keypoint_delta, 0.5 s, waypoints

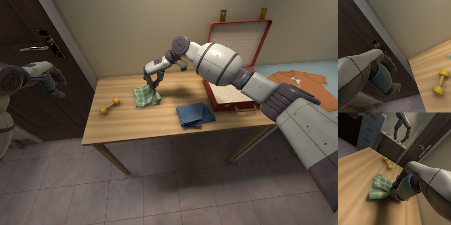R -89 520 558, -18 98 -1, -98 -18 -7, 0, tips 18 47 154, 30 60 154, 3 60 154. L -460 414 430, -6 98 20, 28 21 -94, 41, tips 22 -27 153, 29 -88 155, 6 -88 155. Base. Head -6 54. Camera 599, 0 81 59, 100 0 0

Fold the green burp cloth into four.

R508484501494500498494499499t507538482i499477489m503490494 L500500500502501495499500504t500500500i500499500m500500500 B500500500
